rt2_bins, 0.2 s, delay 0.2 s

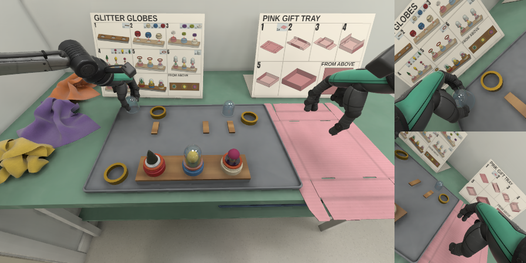R 453 -281 167, 0 0 -100, 99 13 0, 61, tips 15 9 124, 24 85 125, 6 85 126, -10 40 66, -21 39 59. L 644 228 62, 0 0 -100, -99 16 0, 36, tips 15 -21 124, 24 -71 125, 6 -71 125, -9 -40 61, -21 -40 56. Base. Head 0 35. Camera 180 0 417, 68 0 -74, 0 -100 0

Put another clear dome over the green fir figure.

0 128 128 128 128 128 128 92 128 128 128 128 128 128 128 128 128 128 128 128 128 128 128 129 128 134 128 128 128 198 128 128 128 128 129 128 128 128 128 128 128 128 128 127 127 128 128 128 128 128
